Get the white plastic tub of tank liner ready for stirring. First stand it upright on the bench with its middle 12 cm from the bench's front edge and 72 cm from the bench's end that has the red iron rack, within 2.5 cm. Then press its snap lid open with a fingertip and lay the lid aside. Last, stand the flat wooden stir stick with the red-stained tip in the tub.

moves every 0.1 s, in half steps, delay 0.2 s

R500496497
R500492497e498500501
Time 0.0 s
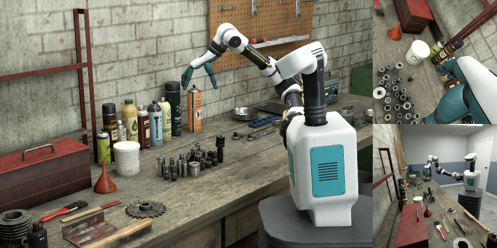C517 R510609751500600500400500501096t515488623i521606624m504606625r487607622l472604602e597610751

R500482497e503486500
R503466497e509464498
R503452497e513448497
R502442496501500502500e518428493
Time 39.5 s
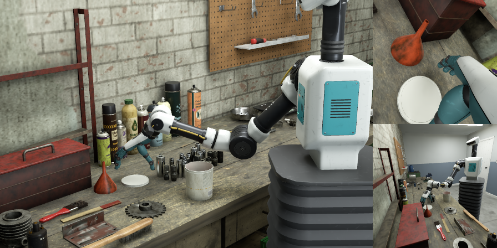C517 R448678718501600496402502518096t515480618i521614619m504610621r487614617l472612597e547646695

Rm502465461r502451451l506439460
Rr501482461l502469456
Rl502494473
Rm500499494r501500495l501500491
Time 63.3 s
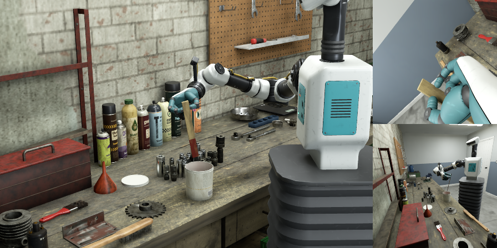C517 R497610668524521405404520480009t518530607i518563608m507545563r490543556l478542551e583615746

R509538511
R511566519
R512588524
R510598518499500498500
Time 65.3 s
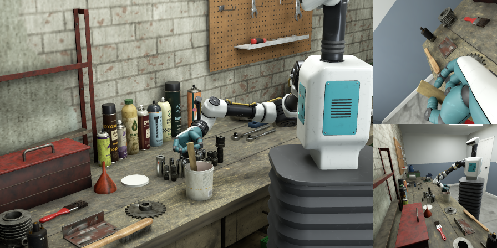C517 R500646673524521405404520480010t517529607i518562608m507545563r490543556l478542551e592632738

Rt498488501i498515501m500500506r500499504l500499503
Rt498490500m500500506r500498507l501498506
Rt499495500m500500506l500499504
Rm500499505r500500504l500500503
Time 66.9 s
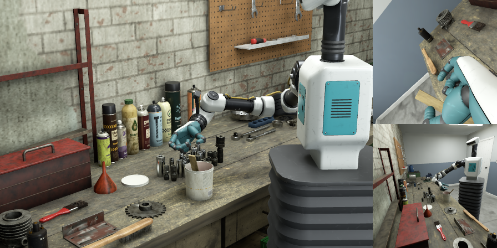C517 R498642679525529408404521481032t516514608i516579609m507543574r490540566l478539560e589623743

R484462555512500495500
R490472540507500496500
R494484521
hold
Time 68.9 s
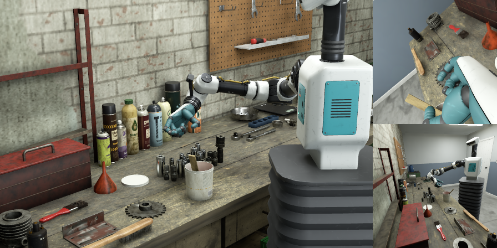C517 R495635692527537411405526482032t516514608i516579609m507543574r490540566l478539560e586615747

done
